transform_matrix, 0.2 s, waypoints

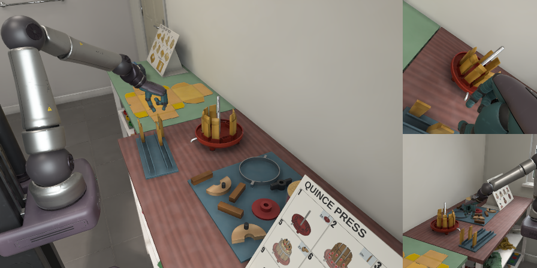R 450 322 187, 1 0 -100, 99 -14 1, 13, tips 15 27 124, 15 67 125, 7 44 74, -10 41 66, -21 40 59. Base. Camera 222 -763 736, 30 79 -53, 92 -38 -5
matrix: 0.137 0.991 0.007 0.450 0.991 -0.137 -0.002 0.322 -0.001 0.007 -1.000 0.187; gripper: 0.013; thumb: 0.015 0.027 0.124; index: 0.015 0.067 0.125; middle: 0.007 0.044 0.074; ring: -0.010 0.041 0.066; little: -0.021 0.040 0.059
base: 0.000 0.000 0.000

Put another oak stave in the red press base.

matrix: 0.126 0.992 0.000 0.435 0.992 -0.126 -0.003 0.323 -0.003 0.001 -1.000 0.164; index: 0.015 0.066 0.125; middle: 0.006 0.044 0.075; little: -0.021 0.040 0.058
